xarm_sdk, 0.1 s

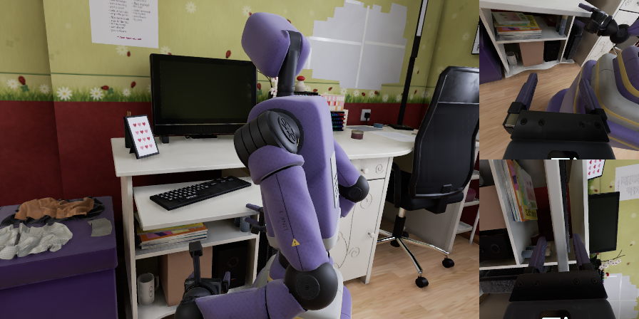R 225 -239 606, 95 -31 0, 0 0 100, 42. L 195 116 600, 26 -94 -24, -95 -29 9, 68. Camera -72 680 1062, 34 -90 -27, -93 -36 6
right.set_servo_cartesian([224.8, -239.1, 605.7, 90.1, 0.1, 71.7])
right.set_gripper_position(524)
left.set_servo_cartesian([194.7, 116.4, 599.7, 160.5, -75.2, -54.5])
left.set_gripper_position(850)

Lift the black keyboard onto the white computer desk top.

right.set_servo_cartesian([199.0, -229.1, 610.0, 90.3, 1.7, 71.8])
left.set_servo_cartesian([194.3, 116.4, 599.7, 160.7, -75.2, -54.7])
